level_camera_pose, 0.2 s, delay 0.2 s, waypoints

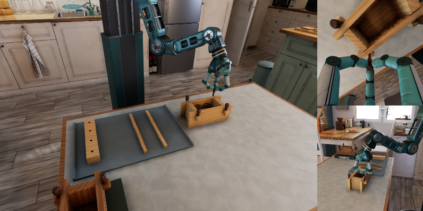R 274 417 743, 0 100 3, -63 -2 78, 12, tips 0 -14 135, 11 6 136, -13 8 135. Base. Camera 534, 1 57 82, 100 -2 0
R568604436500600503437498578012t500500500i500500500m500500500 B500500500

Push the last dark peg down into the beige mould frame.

R568609437500600503437498578000t500515488i478487478m522487480
